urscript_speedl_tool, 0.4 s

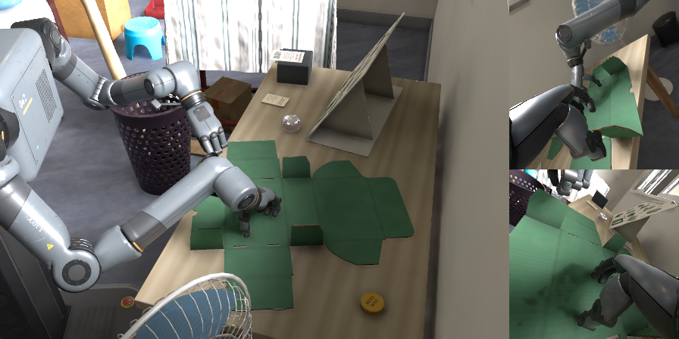R -13 908 883, 1 100 0, 47 -1 88, 70, tips 17 3 123, 27 90 125, 6 88 124, -16 91 121. L -125 834 1048, 21 98 -5, -48 14 87, 21, tips 18 -20 108, 26 -72 109, 6 -44 75, -13 -40 67. Base. Camera 926, -1 64 76, 100 2 0

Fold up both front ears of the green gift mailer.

speedl(in_tool([0.000, 0.000, 0.000, 0.00, 0.00, 0.00]), a=5) # right
rq_move(74) # right
set_thumb([0.000, 0.000, 0.000]) # right
set_index([0.000, 0.000, 0.000]) # right
set_middle([0.000, 0.000, 0.000]) # right
set_ring([0.000, 0.000, 0.000]) # right
speedl(in_tool([0.021, 0.022, 0.012, 0.05, -0.47, 0.46]), a=5) # left
rq_move(199) # left
set_thumb([0.000, 0.000, 0.000]) # left
set_index([0.000, 0.000, 0.000]) # left
set_middle([0.000, 0.000, 0.000]) # left
set_ring([0.000, 0.000, 0.000]) # left
set_base([0.000, 0.000, 0.000])
